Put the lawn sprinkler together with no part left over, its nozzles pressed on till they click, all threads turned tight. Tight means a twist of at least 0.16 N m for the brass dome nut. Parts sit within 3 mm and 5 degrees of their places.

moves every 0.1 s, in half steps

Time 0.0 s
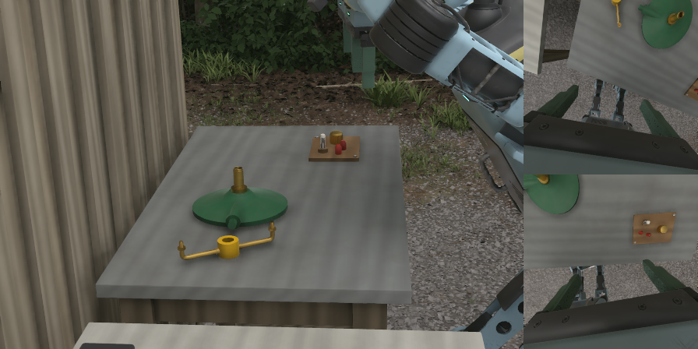C519 R544600718499600500495500600110e598542773 L541591633499600500496500600110e550556558

hold
B500501501
B500505502
B501509504
B501514506
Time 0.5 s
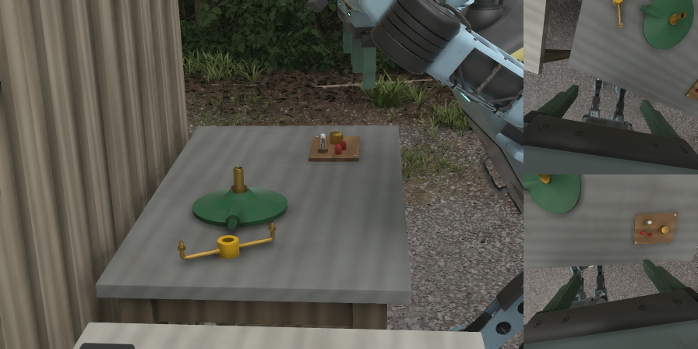C519 R543601716499600500495500600110e597542771 L541591631499600500495500600110e551556555

B501518508
B501522510
B501526511
B501530513
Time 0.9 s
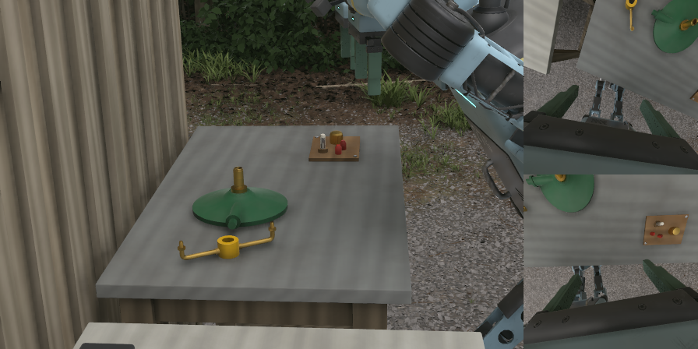C519 R542601706499600500492500600110e594542761 L541591621499600500493500600110e554556544

B502532514
B502534515
B502536516
B501537517
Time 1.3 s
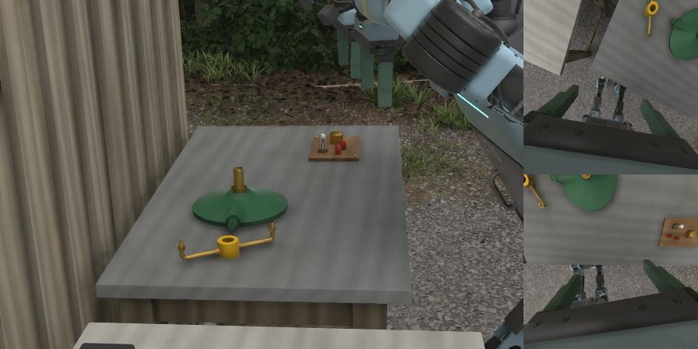C519 R539601685499600500488500599110e589542744 L543591600499600500488500599110e559556526

B501538517
B501538517
B502537516
B502536516
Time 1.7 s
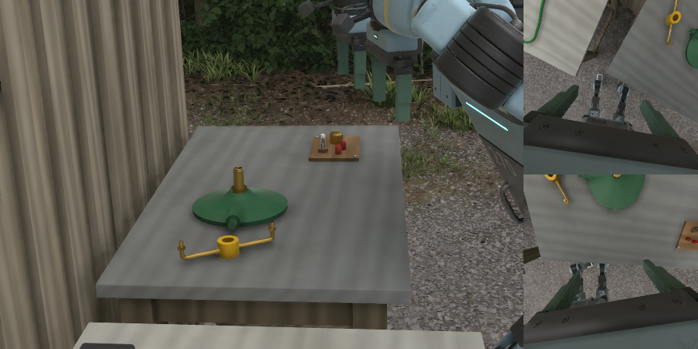C519 R538600666499600500483500599110e584542726 L546591582499600500484499599110e565556506

B502534515
B501532514
B501529513
B501526512
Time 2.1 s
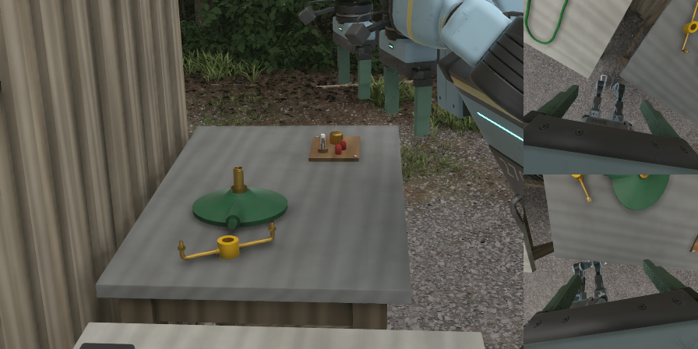C519 R538600647499600500479500598110e581542709 L549591563499600500479499598110e572556489

B501522510
B501519508
B501514507
B501509505
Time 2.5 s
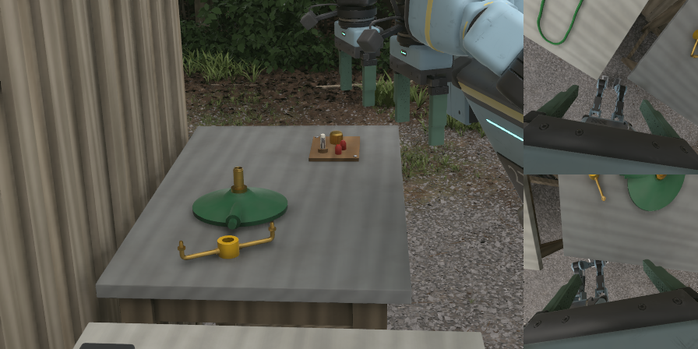C519 R538600634499600500476500597110e580542700 L552591551499600501476499597110e576556479

B500505502
hold
hold
hold
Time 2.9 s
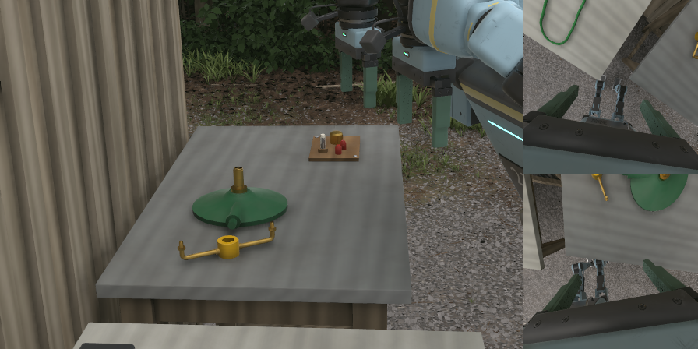C519 R538600633499600500475500597110e579542698 L552591549499600500476499597110e577556478

hold
hold
hold
hold
R484514496500498500460
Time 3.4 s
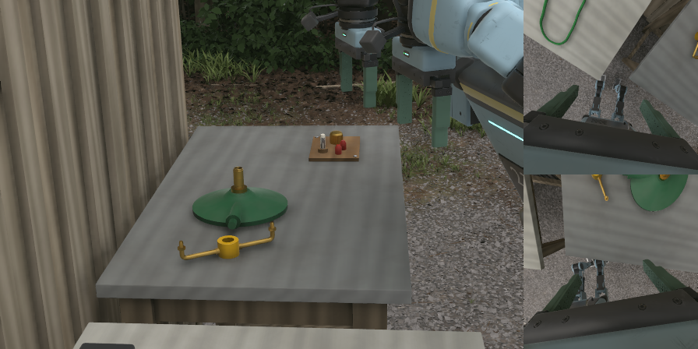C519 R538601633499600500475500597110e579542698 L552591549499600500476499597110e577556478

R465528493500496500460
R441546486500496500460
R425558483500496500461e432512473
R419564482500496500500e420526474
